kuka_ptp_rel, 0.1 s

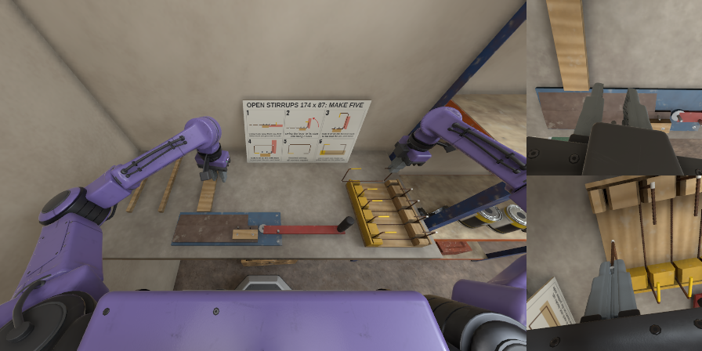R joints 103 71 69 81 -54 -99 -51, 522 -492 158, 0 0 -100, -100 0 0, 3. L joints 65 43 115 106 -61 -127 93, 483 158 158, 0 0 -100, -18 -98 0, 26. Torso joints 827. Base. Head 0 55. Camera 122 0 682, 57 0 -82, 0 -100 0

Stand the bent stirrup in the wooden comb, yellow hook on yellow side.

R: PTP_REL {A1 -0.80, A2 -0.16, A3 0.75, A4 -2.43, A5 0.19, A6 -0.20, A7 -2.12}
R: GRIP(0.2)
L: PTP_REL {A1 0.03, A2 0.03, A3 0.01, A4 0.02, A5 0.05, A6 -0.02, A7 0.01}
